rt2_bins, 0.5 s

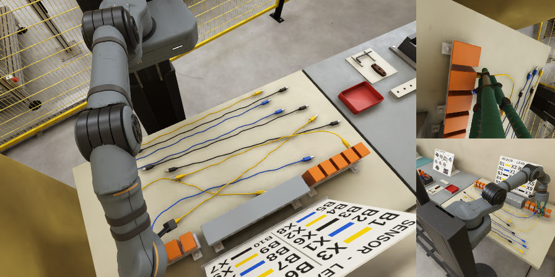R 603 -243 934, -26 -23 -94, -50 -80 33, 19. Base. Camera 730 -47 1683, -42 17 -89, 44 90 -4

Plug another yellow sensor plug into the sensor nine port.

0 128 128 128 128 128 128 237 128 128 128
